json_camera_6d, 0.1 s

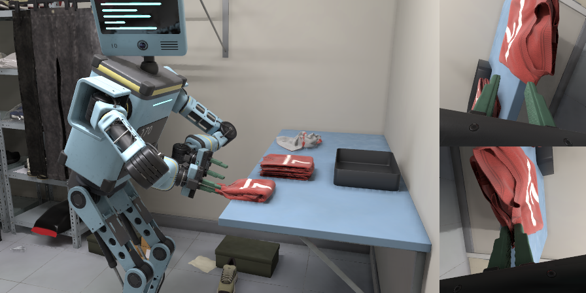R -10 155 1482, 94 32 11, 34 -92 -21, 7. L 13 100 1622, 86 34 -38, -26 93 24, 37. Base. Camera 1361, 0 -97 -25
{"right": {"position": [-0.010, 0.155, 1.482], "rotation": [-0.036, -0.238, 0.971, 0.336, -0.918, -0.213], "gripper": 0.007}, "left": {"position": [0.013, 0.100, 1.622], "rotation": [-0.440, 0.103, -0.892, -0.264, 0.934, 0.239], "gripper": 0.037}, "base": [0.000, 0.000, 0.000]}

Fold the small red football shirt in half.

{"right": {"position": [-0.009, 0.155, 1.482], "rotation": [-0.036, -0.238, 0.971, 0.335, -0.918, -0.212], "gripper": 0.007}, "left": {"position": [0.000, 0.097, 1.625], "rotation": [-0.521, 0.165, -0.838, -0.207, 0.928, 0.311], "gripper": 0.045}, "base": [0.000, 0.000, 0.000]}
